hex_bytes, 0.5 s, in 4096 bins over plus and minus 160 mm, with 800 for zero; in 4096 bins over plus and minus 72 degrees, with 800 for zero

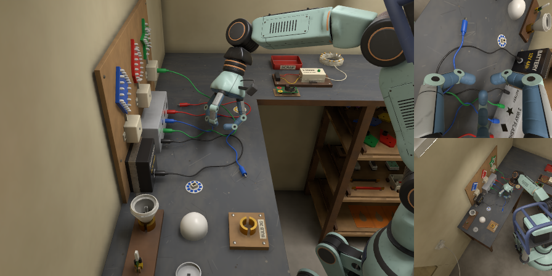R 28 529 746, -28 80 -53, -95 -30 4, 30, tips 0 -23 132, 20 12 133, -20 11 133. Base. Camera 1452, 0 60 80, 100 0 0

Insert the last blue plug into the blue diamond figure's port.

9906998B29248AC63ECA0800800800800800800800800800800800800
